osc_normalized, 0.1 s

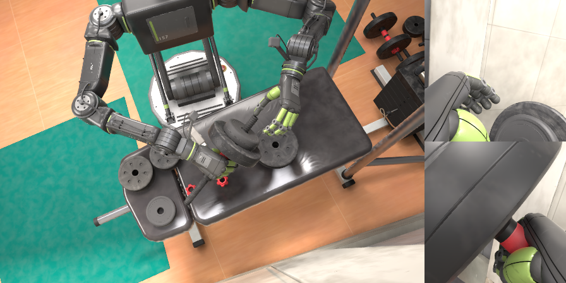R 633 80 234, 8 63 -77, 83 40 40, 0, tips 11 59 113, 21 40 68, 5 38 68, -9 32 66, -18 31 64. L 585 177 398, 30 -78 -55, -92 -9 -37, 59, tips 15 -9 124, 22 -83 125, 4 -83 125, -13 -83 121, -27 -85 109. Base. Camera 901 38 1268, -33 -1 -95, 26 96 -10

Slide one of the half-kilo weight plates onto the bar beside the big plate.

[0.000, 0.000, 0.000, 0.000, 0.000, 0.000, 1.00, 0.000, 0.000, 0.000, 0.000, 0.000, 0.000, 0.000, 0.000, 0.000, 0.000, 0.000, 0.000, 0.000, 0.000, 0.000, -0.007, 0.016, 0.010, 0.000, 0.000, 0.000, -0.20, 0.000, 0.000, 0.000, -0.007, -0.001, 0.000, 0.000, 0.000, 0.000, 0.000, 0.000, 0.000, 0.000, 0.000, 0.000, 0.000, 0.000, 0.000]
